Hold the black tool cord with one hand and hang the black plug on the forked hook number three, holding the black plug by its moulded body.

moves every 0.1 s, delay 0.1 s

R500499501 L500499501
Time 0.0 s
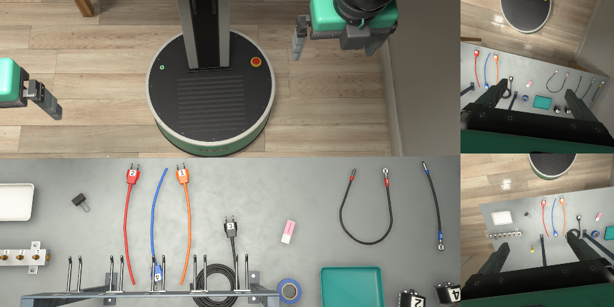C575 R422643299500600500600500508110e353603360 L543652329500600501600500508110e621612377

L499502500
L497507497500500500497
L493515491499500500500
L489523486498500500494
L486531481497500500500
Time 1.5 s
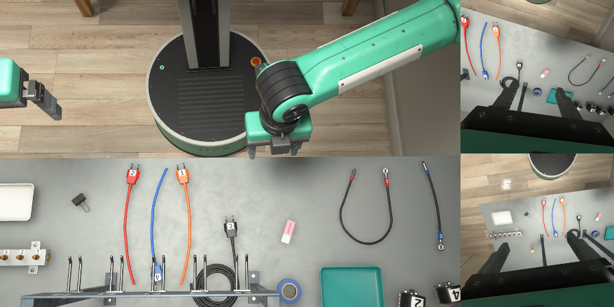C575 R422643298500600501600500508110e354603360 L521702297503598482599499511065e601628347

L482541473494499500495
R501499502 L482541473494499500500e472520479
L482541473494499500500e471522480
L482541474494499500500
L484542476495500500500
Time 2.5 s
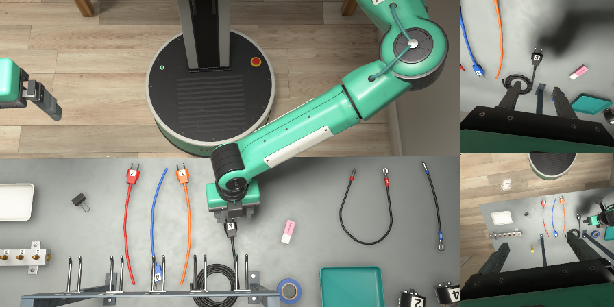C575 R422643298500600501600500508110e353603360 L504750271505594465599499513060e574656330

L497540495
L500531498
L501521500
L501511500
L501503501
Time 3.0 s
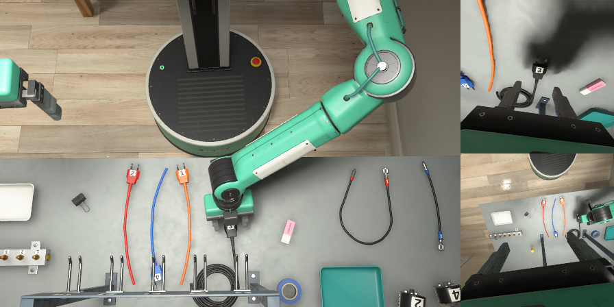C575 R422643298500600501600500508110e353603360 L503765270505593463599500514060e570666330

hold
hold
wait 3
L502498502
hold
hold
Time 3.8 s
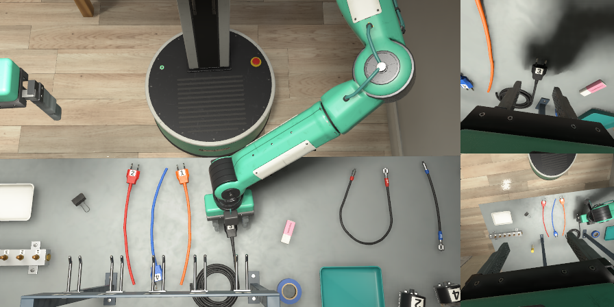C575 R422643298500600501600500508110e353603360 L504765270505593463599500514060e570666330

hold
L501502501
L501506501
L500512501
L500517501
L501521501
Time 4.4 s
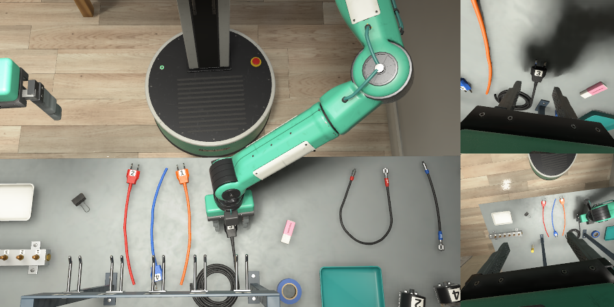C575 R422643298500600501600500508110e353603360 L503769270505593463599500514060e569669330

L501522502499500500500
L501518501
L501511501
L501506501
L501503501
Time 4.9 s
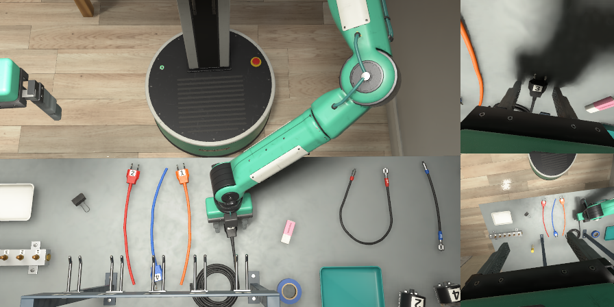C575 R422643298500600501600500508110e353603360 L504779270505593463599500514060e567675331

L500501501
hold
L500499501500501501460
L501499501500500501460
L501499501500500500460
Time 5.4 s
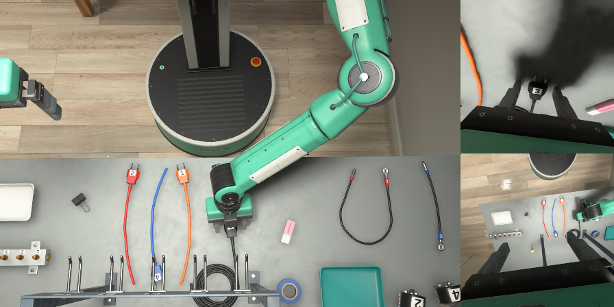C575 R422643298500600501600500508110e353603360 L503779270505593463599500513041e567675331

L501499502500500500466
hold
L501499501
hold
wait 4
L500494500
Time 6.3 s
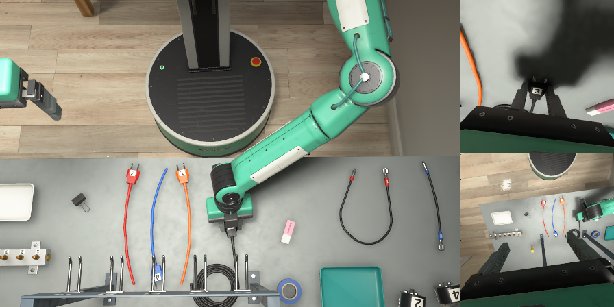C575 R422643298500600501600500508110e353603360 L504779270505593463599500513034e567675331

R501499501499502499500 L499488500
R502500501497505497500 L496477500499497501500e500486497
R502501501496508496495 L491469501498493503500
R501504500495511494500 L486464503496488505500
R502507499494513492492 L483464504495485507500
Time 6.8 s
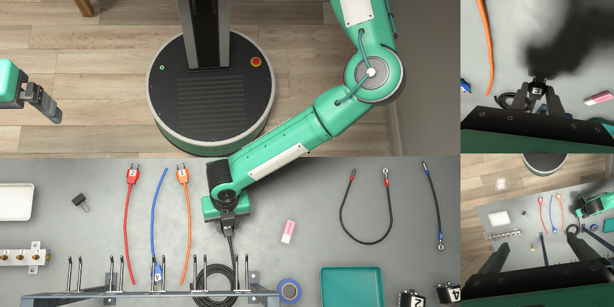C575 R423645298506600495600494497110e350605362 L500767270505592460597505523034e567668330

R502510498494514491500 L482463504495484508500
R502513498494514492489 L483464503495484508500
R501516497495514491500e488511508 L484464503494484508500
R501518497495514490500 L485463502494484509500
R501519497495514490500 L486463501494484509500
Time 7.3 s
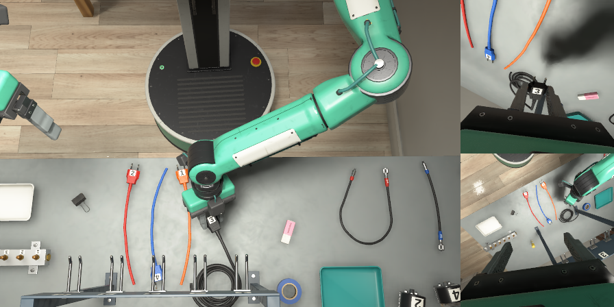C575 R423653296520596482593476473099e343611367 L490748271504588453584522549034e567662329

R501520497496514490495 L487463499494485509500
R501520497496514489500 L487463498494485509500
R501520497496513489497 L489464498494485510500
R501520497497513488500 L490464498494485510500
R501520497497513488500 L492463497494485510500
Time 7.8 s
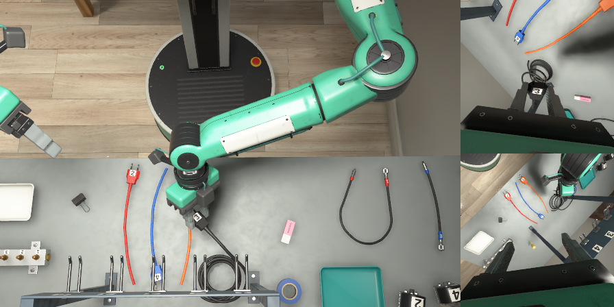C575 R423665293534589468574454451091e335621372 L483727269504583444559543568034e566657328

R501519497497512488500e490516509 L493463495494485510500
R500520497498512488495e491514509 L494463494494486511500
R500519497498512487500 L495463493494486511500
R501520497499512487497 L496463491494486511500
R500519497499511487500 L496463491494486511500
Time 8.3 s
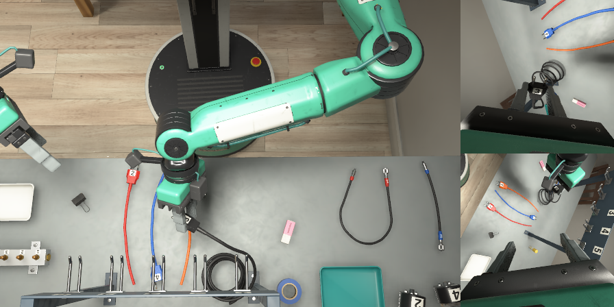C575 R423675291544580458552440439083e330630377 L480710265504578438532558575034e565652328

R500520497499511486500 L497462492494486512500
R500519497499511486500 L499461495494486512500
R501519498500510486495 L501460497494487512500
R502519498500510485500 L503460499494487512500
R503519496500510485497 L503460499494487512500
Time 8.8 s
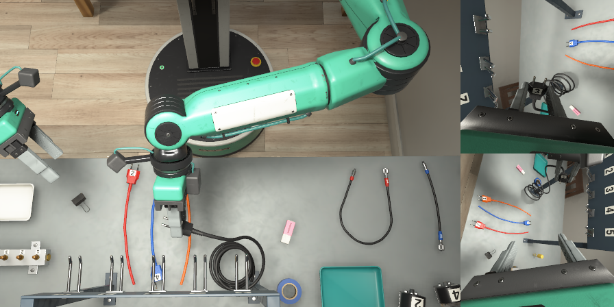C575 R423686288554567449522430432078e327639381 L479690262503572431499569572034e566647328

R503519496500509485500 L502463500494488512500
R504519496501508485500 L501468501494488513500
R505519496501508485500 L499477501494488513500
R506518496501508485496e501515494 L496484501494488513500
R508518496501507484500 L494490501495489514500
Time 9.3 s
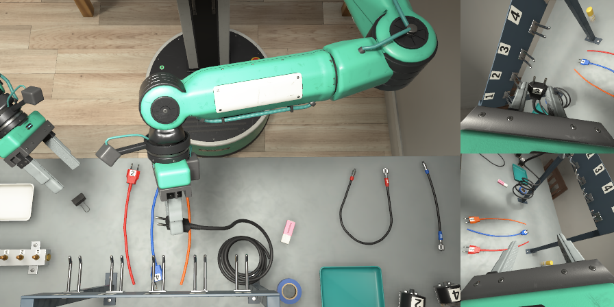C575 R425696285562551441490430429071e326646381 L478675261503565424466572560034e566645328

R509517496501507484500 L493492501495489514500
R510514497501505486500 L494493501495490512500
R511511498502504488500 L496494502495492510500
R511509498502504489500 L497495502496493509500
R511508498501503489500 L497495502496494509500
